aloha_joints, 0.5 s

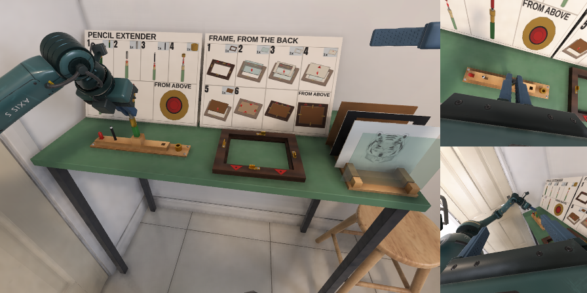R joints 53 32 4 110 -66 84 -7, 402 -157 342, 10 99 -7, 98 -11 -18, 110. L joints 70 56 -50 101 -119 85 36, 575 319 123, 59 0 -81, 0 -100 0, 9. Torso joints 247. Base. Camera 115 12 388, 78 11 -61, 14 -99 0
[1.217, 0.986, -0.876, 1.768, -2.080, 1.482, 0.624, 0.08, 0.919, 0.554, 0.063, 1.923, -1.148, 1.474, -0.117, 1.00, 0.247, 0.000, 0.000, 0.000]

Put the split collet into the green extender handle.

[1.174, 0.997, -0.886, 1.776, -2.100, 1.438, 0.632, 0.00, 0.922, 0.551, 0.057, 1.918, -1.152, 1.474, -0.119, 1.00, 0.247, 0.000, 0.000, 0.000]
